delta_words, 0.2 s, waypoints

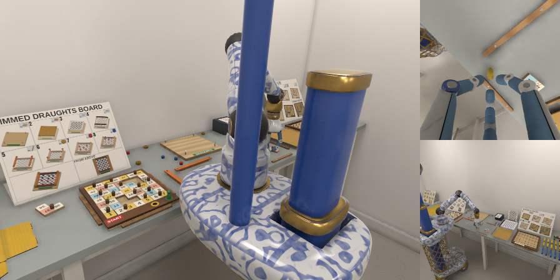R 295 479 1154, 0 100 0, 45 0 89, 25, tips 0 -20 147, 18 11 147, -18 11 147. Base. Camera 542, 1 36 93, 100 -3 0

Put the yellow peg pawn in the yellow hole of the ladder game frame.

R left 4 down 11 away 1 tipaway 0 open 1t500500500i500500500m500500500 B500500500
